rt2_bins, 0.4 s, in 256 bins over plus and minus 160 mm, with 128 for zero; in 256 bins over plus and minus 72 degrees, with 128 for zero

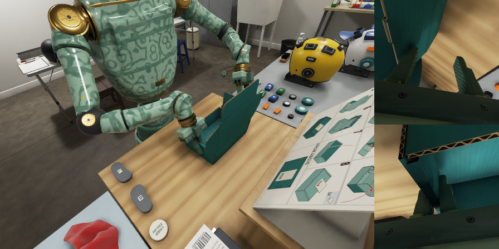R 487 -103 42, 47 -2 -88, 4 100 0, 9. L 494 191 120, 46 -43 -78, 3 88 -47, 56. Base. Camera 769 -422 591, -53 49 -69, 72 69 -7

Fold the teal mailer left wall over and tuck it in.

0 128 128 127 128 128 128 240 127 94 112 121 129 128 106 128 128 128
